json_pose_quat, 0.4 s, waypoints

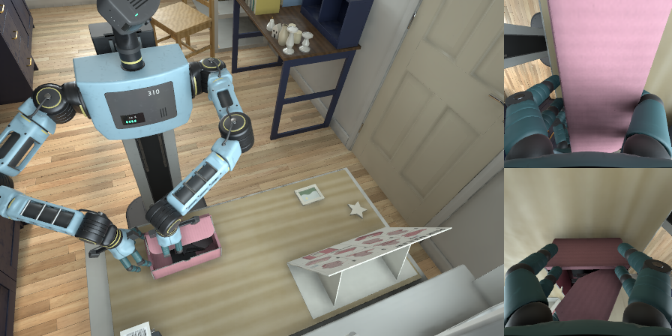R 431 -134 89, 0 35 -94, -100 2 0, 79, tips 19 -48 131, 19 48 131, -19 49 131, -19 -48 131. L 449 -37 149, -24 0 -97, 97 -2 -24, 62, tips 18 35 131, 19 -43 131, -19 -43 131, -19 34 131. Base. Camera 931 -46 1051, -56 31 -77, 40 91 8
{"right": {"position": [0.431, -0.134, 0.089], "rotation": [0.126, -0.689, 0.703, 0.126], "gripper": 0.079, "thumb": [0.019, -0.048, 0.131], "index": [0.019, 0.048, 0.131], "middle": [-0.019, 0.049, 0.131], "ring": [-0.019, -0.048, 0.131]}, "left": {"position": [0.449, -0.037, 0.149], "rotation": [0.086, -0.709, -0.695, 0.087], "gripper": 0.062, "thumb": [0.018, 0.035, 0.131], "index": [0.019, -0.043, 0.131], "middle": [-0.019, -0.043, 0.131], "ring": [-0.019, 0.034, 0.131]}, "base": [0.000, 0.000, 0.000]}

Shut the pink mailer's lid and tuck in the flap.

{"right": {"position": [0.431, -0.132, 0.080], "rotation": [0.121, -0.689, 0.704, 0.121], "gripper": 0.080, "middle": [-0.019, 0.046, 0.132], "ring": [-0.019, -0.049, 0.132]}, "left": {"position": [0.452, -0.037, 0.144], "rotation": [0.078, -0.710, -0.696, 0.079], "gripper": 0.051, "thumb": [0.018, 0.037, 0.131], "index": [0.019, -0.036, 0.131], "middle": [-0.019, -0.036, 0.131], "ring": [-0.019, 0.036, 0.130]}}
